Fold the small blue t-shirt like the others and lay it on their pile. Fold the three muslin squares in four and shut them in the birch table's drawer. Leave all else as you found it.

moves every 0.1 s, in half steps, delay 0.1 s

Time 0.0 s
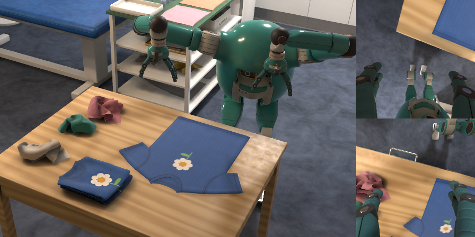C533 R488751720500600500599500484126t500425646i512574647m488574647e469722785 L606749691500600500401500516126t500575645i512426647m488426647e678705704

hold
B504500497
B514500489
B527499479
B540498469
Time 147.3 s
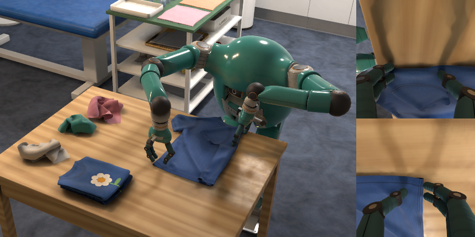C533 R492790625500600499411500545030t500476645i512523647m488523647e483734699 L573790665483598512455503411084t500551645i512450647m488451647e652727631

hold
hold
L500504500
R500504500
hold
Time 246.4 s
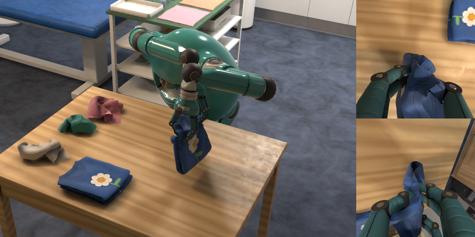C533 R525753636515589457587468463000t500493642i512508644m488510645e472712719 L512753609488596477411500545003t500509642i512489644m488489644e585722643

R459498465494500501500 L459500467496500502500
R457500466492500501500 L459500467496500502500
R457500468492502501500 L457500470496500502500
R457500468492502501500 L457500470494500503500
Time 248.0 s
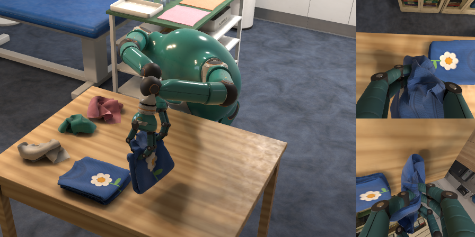C533 R487754608511574434587461470000t500493642i512507644m488510645e457721717 L474753582483592464411502545003t500509642i512489644m488489644e547722635

R452504478486502501500 L450506476492500501500
R452508482488502501500 L450506480492500501500
R450506484490502501500 L451506486494500503500
R453508488492500503500 L453508488494500503500
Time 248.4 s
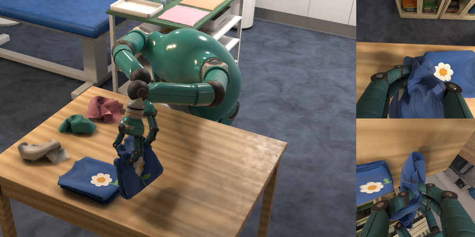C533 R477755604509568427587459472000t500493642i512507644m488510645e450723717 L463755577483590459411503545003t500509642i512489644m488489644e536723635

R451508490496500502500 L451510492494500501500
R449512494502502502500 L447512494494498499500
R446514499504502502500 L446516499494498499500
R446516501504500504500 L446518503
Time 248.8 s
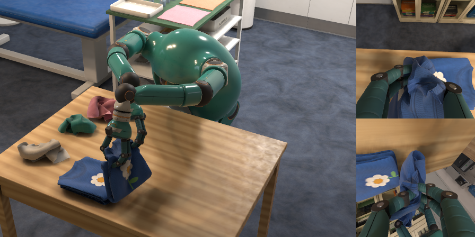C533 R466757602507568427587460472000t500493642i512507644m488510645e446726717 L453757576483588456410505544003t500509642i512489644m488489644e523724638

R448518504504500504500 L448520506496500498500
R453520508506502501500 L451520508494500499500
R455522510508502501500 L453522510
R455526512508502503500 L457526514496500500500
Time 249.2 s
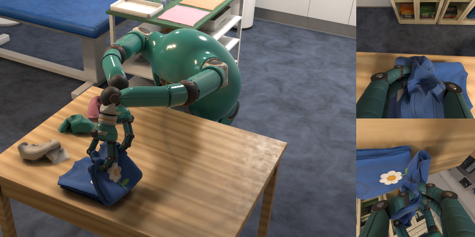C533 R455761603506571429588463470000t500493642i512507644m488510645e443728718 L442761577484587453410507544003t500509642i512489644m488489644e512727642

R457528514508502503500 L457532516494500499500
R461530513508500503500 L459532516
R469526513508500501500 L467526513496500498500
R477520510506502501500 L477520510
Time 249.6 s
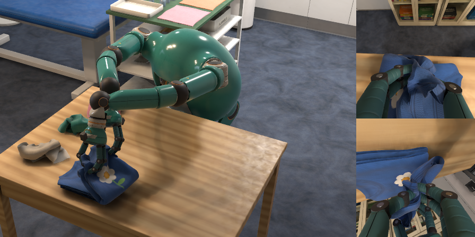C533 R446768606504575434589467468000t500493642i512507644m488510645e439731719 L433768580485586451410509543003t500509642i512489644m488489644e505730646

R488510505
L496504502
L500500500
hold
